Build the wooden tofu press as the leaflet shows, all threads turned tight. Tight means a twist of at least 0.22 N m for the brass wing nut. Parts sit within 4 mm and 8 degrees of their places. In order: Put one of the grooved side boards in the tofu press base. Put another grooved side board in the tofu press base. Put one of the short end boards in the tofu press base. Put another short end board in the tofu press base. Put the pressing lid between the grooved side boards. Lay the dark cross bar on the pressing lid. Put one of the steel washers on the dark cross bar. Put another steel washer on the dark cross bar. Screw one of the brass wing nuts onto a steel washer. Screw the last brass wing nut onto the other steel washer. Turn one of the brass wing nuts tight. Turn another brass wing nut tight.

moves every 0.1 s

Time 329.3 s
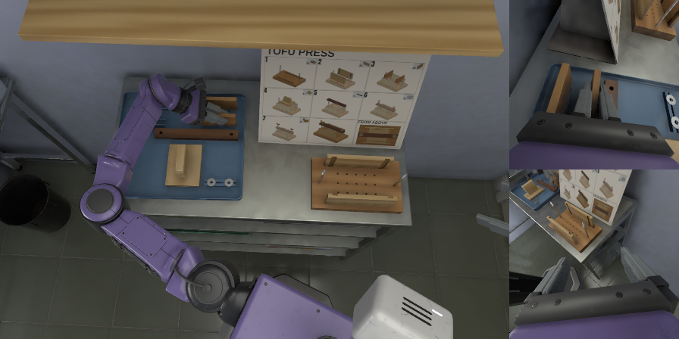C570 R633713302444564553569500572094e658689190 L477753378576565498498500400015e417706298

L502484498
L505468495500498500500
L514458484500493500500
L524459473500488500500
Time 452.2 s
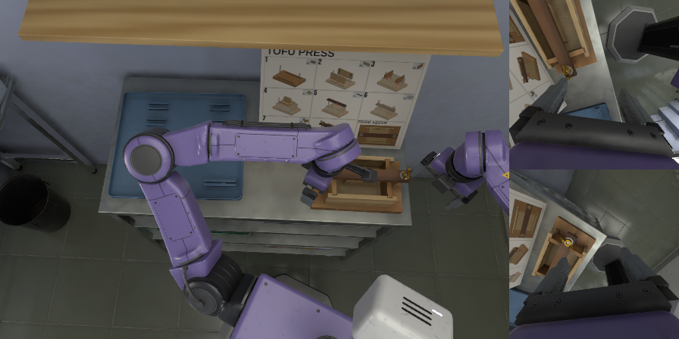C570 R603716312500600500564500423094e623648231 L535716315500600500448500414094e452666314

done
